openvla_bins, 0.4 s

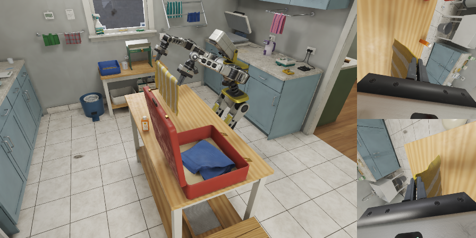R -193 -511 1898, -48 82 31, 79 25 56, 4. L 4 -244 1499, -48 82 31, -79 -25 -56, 4. Base. Camera 1818, -1 -83 -56

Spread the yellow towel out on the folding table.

128 128 128 128 128 128 0 128 128 128 128 128 128 0 128 128 128
